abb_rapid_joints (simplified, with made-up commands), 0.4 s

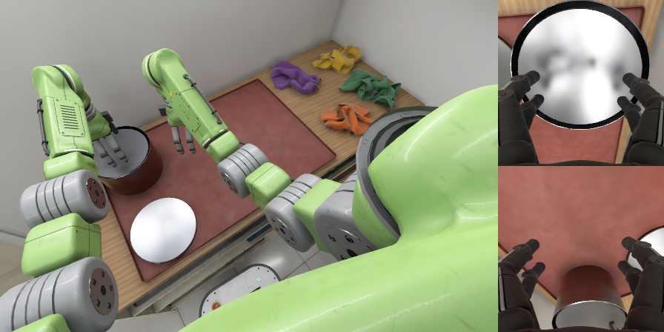R joints -11 28 27 61 114 155 -31, 600 -95 169, 0 0 -100, -91 41 0, 108, tips 18 -62 147, 18 62 146, -18 62 146, -18 -62 147. L joints -6 47 23 30 137 123 -37, 681 130 163, 0 0 -100, 100 -1 0, 109, tips 18 62 147, 18 -62 147, -18 -62 147, -18 62 147. Torso joints 804. Base. Head -30 60. Camera 93 -34 784, 43 -25 -87, -50 -87 0
T_ROB_R: MoveAbsJ [-11.2,27.6,26.9,61.0,113.8,155.2,-30.5], v10, fine, tool0;
T_ROB_R: g_MoveTo 108.1;
T_ROB_R: Set_thumb [18.5,-62.4,146.6];
T_ROB_R: Set_index [18.4,61.7,146.4];
T_ROB_R: Set_middle [-18.4,62.0,146.5];
T_ROB_R: Set_ring [-18.4,-61.7,146.7];
T_ROB_L: MoveAbsJ [-6.4,47.1,22.6,30.0,137.2,123.4,-37.1], v10, fine, tool0;
T_ROB_L: g_MoveTo 108.7;
T_ROB_L: Set_thumb [18.4,62.5,146.5];
T_ROB_L: Set_index [18.4,-62.2,146.6];
T_ROB_L: Set_middle [-18.4,-62.1,146.7];
T_ROB_L: Set_ring [-18.4,62.4,146.5];
Set_torso [804.4];
Set_base [0.0,0.0,0.0];
Set_head [-30.0,60.1];

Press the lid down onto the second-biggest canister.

T_ROB_R: g_MoveTo 108.6;
T_ROB_R: Set_thumb [18.5,-62.7,146.5];
T_ROB_R: Set_index [18.4,62.0,146.3];
T_ROB_R: Set_middle [-18.4,62.1,146.4];
T_ROB_R: Set_ring [-18.4,-62.1,146.6];
T_ROB_L: MoveAbsJ [-6.5,46.9,21.8,30.3,137.9,122.3,-36.4], v20, fine, tool0;
T_ROB_L: g_MoveTo 108.5;
T_ROB_L: Set_thumb [18.4,62.4,146.5];
T_ROB_L: Set_index [18.4,-62.0,146.8];
T_ROB_L: Set_middle [-18.4,-62.4,146.7];
T_ROB_L: Set_ring [-18.4,61.7,146.8];
Set_base [0.0,-0.3,0.0];
